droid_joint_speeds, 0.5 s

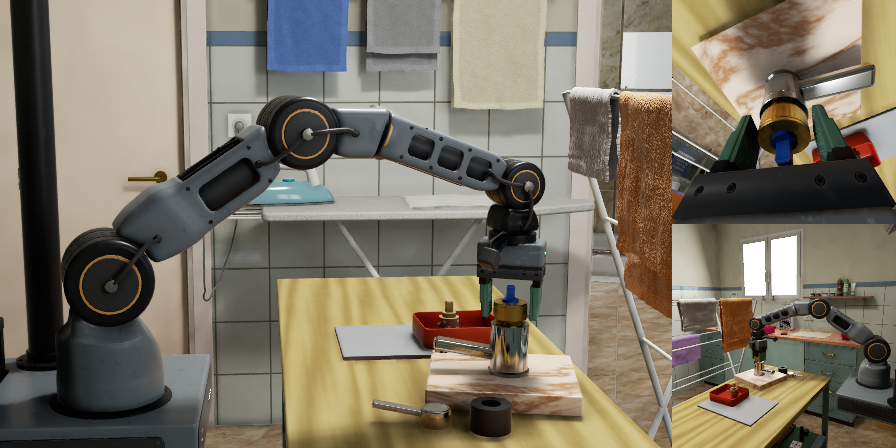R joints -14 48 62 0 70 125, 629 140 130, 0 0 -100, -93 37 0, 60. Torso joints 505. Base. Camera 272 -1264 493, 7 98 -16, 100 -7 0

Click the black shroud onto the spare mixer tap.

[0.00, -0.08, -0.12, 0.00, 0.20, -0.01, 0.37, 0.000, 0.000, 0.000, 0.000]
